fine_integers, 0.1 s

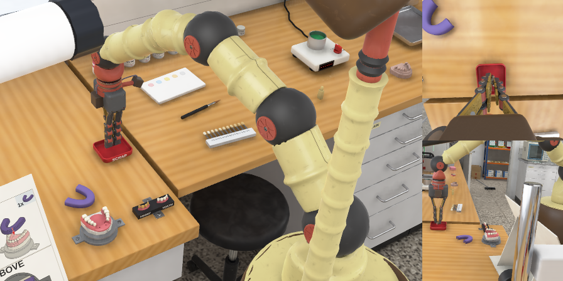R 756 -123 45, -1 0 -100, 95 -32 -1, 6. Base. Camera -288 929 1288, 43 -64 -64, -79 -61 8
75618,-12335,4537,-25514,-18264,171,564,0,0,0

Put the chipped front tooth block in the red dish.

75683,-12495,3519,-25545,-18292,151,44,-7,-4,-2
